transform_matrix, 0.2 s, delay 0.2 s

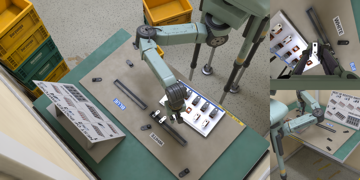R 682 116 99, 3 4 -100, 83 -55 0, 14. Base. Camera 1084 375 1376, -27 -35 -90, -68 73 -8
matrix: 0.551 0.834 0.028 0.682 0.833 -0.552 0.043 0.116 0.051 0.000 -0.999 0.099; gripper: 0.014
base: 0.000 0.000 0.000

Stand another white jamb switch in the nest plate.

matrix: 0.282 0.959 0.010 0.669 0.959 -0.283 0.038 0.118 0.039 -0.001 -0.999 0.099; gripper: 0.008
